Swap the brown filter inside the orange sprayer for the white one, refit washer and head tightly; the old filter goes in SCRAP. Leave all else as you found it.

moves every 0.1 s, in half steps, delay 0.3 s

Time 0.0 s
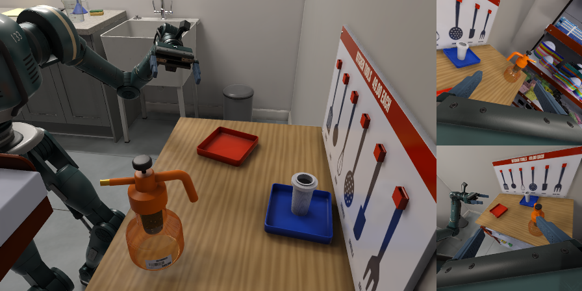C533 R405546381580546538541504409110e288522341 L472581457518529406408472474110e415618534

hold
B501502499
B503507497
B507514494
B510520491
B513526488
B515530486
B516533485
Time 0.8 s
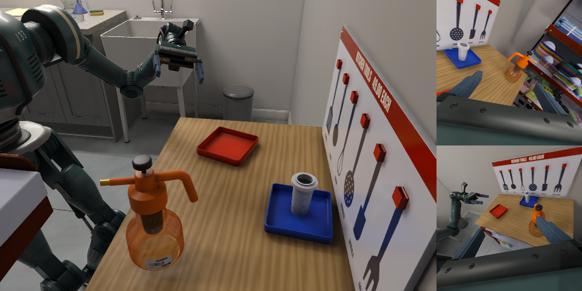C533 R407546383581546537540504408110e290522343 L475580458517529406407472475110e418618536

B517535484
B517535484
B517533484
B515531485
B513527487
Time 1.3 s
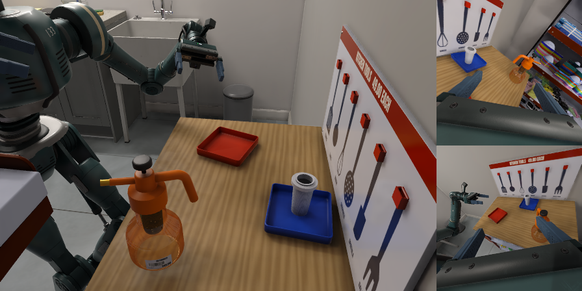C533 R418546392583546533535504406110e298522358 L490581463512529405406472480110e436618543

B510522490
B508515493
B505509496
hold
hold
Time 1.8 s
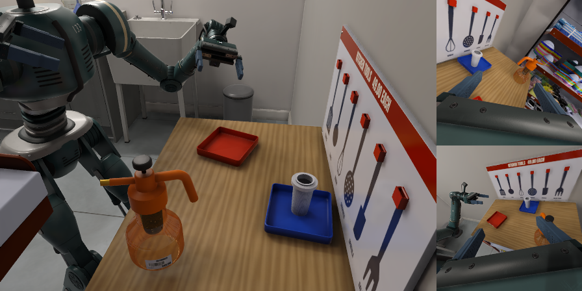C533 R428546399584546529530504405110e306522371 L503581467507529404405472484110e454618550

hold
hold
hold
hold
hold
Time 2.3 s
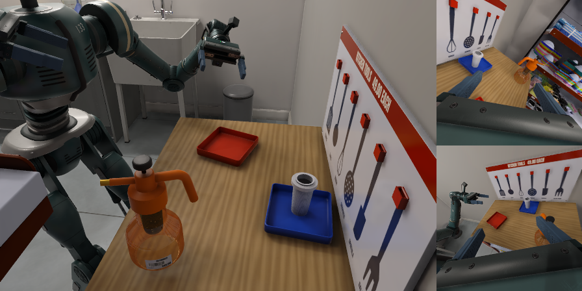C533 R429546399584546528530504405110e308522373 L504581467507529404405472485110e456618550

R500508500e500508500 L500508500e500508500
R500524500e500524500 L500524500e500524500
R500540500e500538500 L500540500e500540500
R500550500e500544500 L500550500e497546500
R500554500e500544500 L500554500e493548501
R500548500e500544500 L500550500e496546501
R500542500e500544500 L500542500e500542500
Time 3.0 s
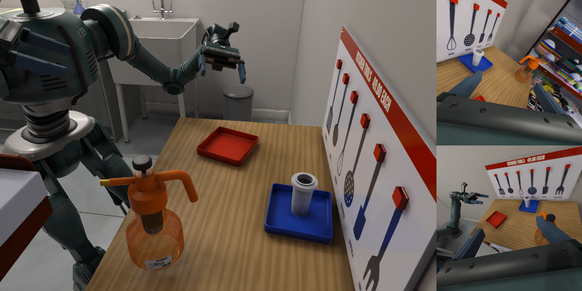C533 R429551399584546528530504405110e308526373 L504585467507529404405472485110e456622550

R500540500e500544500 L500540500e503542500
R500534500e500542500 L500532500e507538499
R500518500e501530502 L500518500e507526499
R500506500
hold
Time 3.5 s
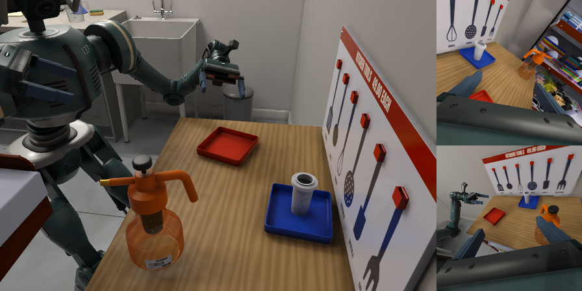C533 R429563399584546528530504405110e308538373 L504598467507529404405472485110e455634550

hold
hold
R509492483500500497500 L496500495502500496500
R520484464502500493500 L491496489505502491500
R524492453504498489500 L486488478510504484500
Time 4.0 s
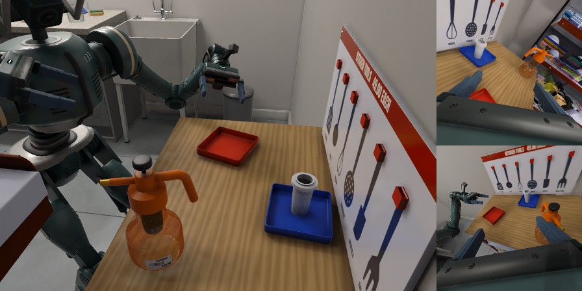C533 R429566399584546528530504405110e308542373 L504600467507529404405472485110e456637550

R523506449505496486495 L478484469514504479495
R529504434505496481500 L472480461517506474500
R539496416507498477497 L470478458521508471500
R544494407507498477500 L470478455522508470500
R541496407507498477500 L469478453522508470496e552458469
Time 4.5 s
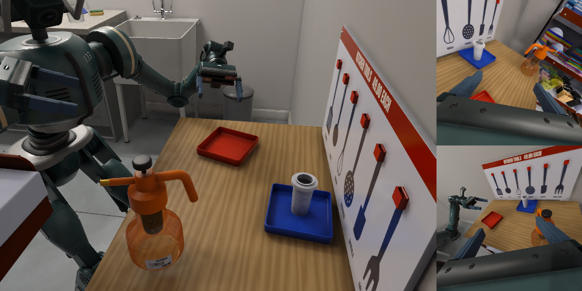C533 R433565390587539531532504405105e311548365 L501598463508534406403483485105e460635550

R535506414507498477500 L467476455522510470500e555456460
R526520429508496478496 L467476457522512470500e553454454
R513538452507496479500 L469478461522512473500
R502552470504498482500 L473480463520512477496
R493566478504500482500 L473480463520514477500
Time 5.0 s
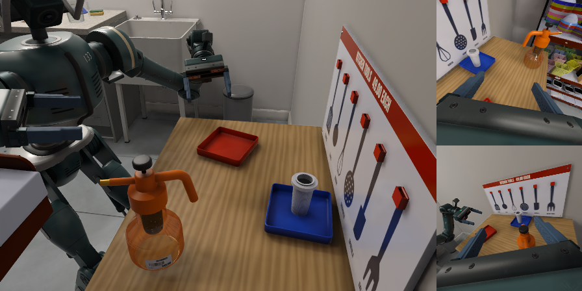C533 R443565368592518535535504406102e320572350 L493592451513550414401513492101e473624544

R486578485505500483500 L473480463520514477500
R483586488505500483495 L472478461521514478500
R480590490504498482500 L469478461523516477500
R480594490505498481500 L467476457524518476495
R480598490505498481500 L465476456524520476500e520420441
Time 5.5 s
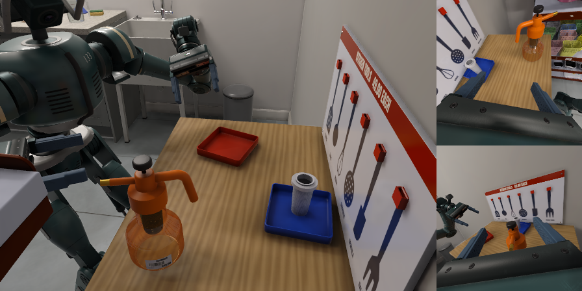C533 R444579359592501538538503408098e319576350 L486587441517562424407535508097e484611530

R486594495505498483497 L465476456524520479500e515404455
R498586501503498485500 L467474457524520479500e510400457
R515574506504498489500 L468476459524520479497e503416452
R527556512502498493500 L472480464522518483500e497428457
R531540514500500497500 L478484472517514486500e493434468
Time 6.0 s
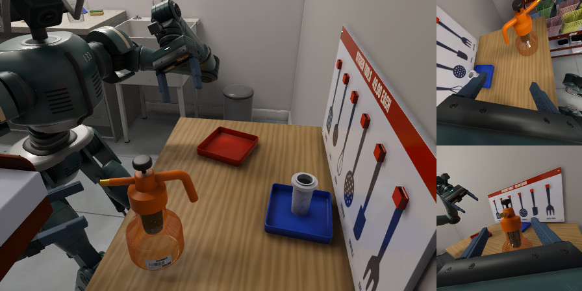C533 R439603357591483539540501408090e321582348 L477581430520574436419550532092e491592515

R527524512 L485488481511510491500e492452481
R519512508 L491492489506506495500e495472491
L496498495e499490498
hold
hold
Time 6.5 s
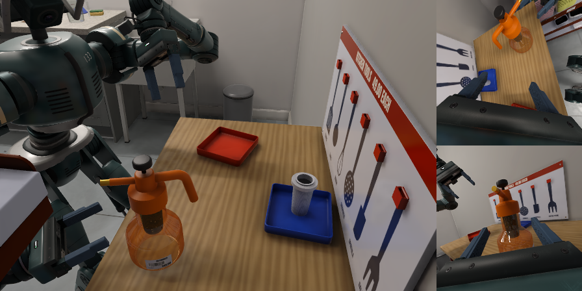C533 R444617360589477540541500409090e330594346 L471576421523581447433553552089e490573505

hold
R511502504
R524506512500500500496
R542510521
R554510527503500500496
R562508530
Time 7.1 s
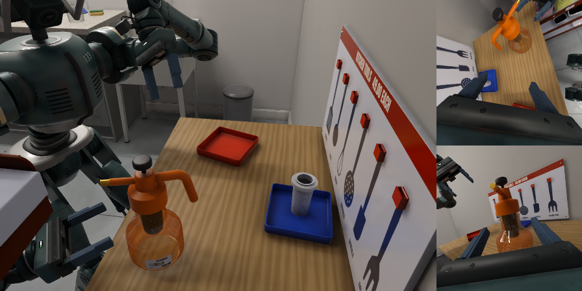C533 R446618361589478540541500409090e331595345 L470576421523582448433553553089e490572505

R565506531501500502497
R558504526
R547500521
R531500514
R519500508
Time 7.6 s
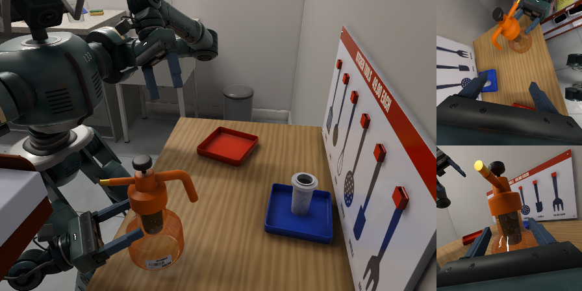C533 R460620368589477540541501409079e341605345 L471576421523582448433553553089e490572505

R510500503
hold
hold
R498500501500500500460
R500500500500500500460
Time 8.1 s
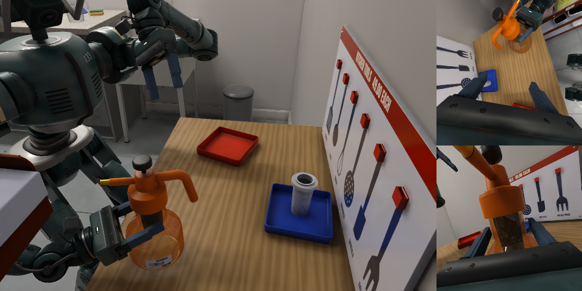C533 R468620371589478540541501409079e348609345 L471576421523582448433553553089e490572505

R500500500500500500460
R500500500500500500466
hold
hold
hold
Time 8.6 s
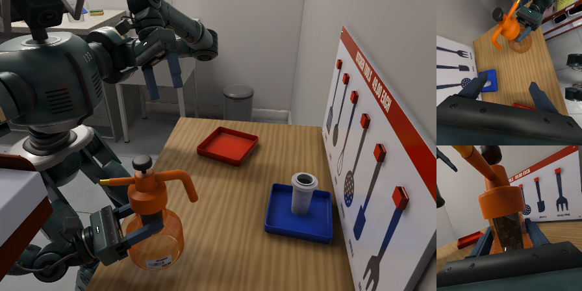C533 R468620371589478540541501409062e348609345 L471576421523582448433553553089e490572505

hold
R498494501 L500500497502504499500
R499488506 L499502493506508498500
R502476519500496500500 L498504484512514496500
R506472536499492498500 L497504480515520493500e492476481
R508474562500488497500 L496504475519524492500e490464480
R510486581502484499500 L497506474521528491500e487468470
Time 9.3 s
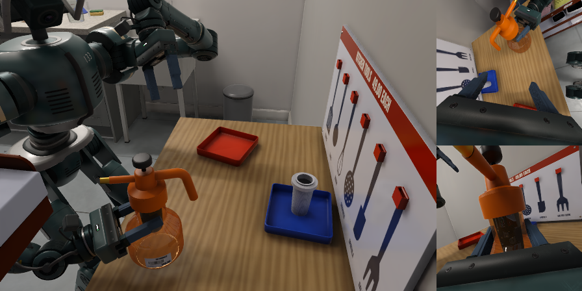C533 R468619372589478540541501409061e347609345 L471576420522583449436552557089e489571504

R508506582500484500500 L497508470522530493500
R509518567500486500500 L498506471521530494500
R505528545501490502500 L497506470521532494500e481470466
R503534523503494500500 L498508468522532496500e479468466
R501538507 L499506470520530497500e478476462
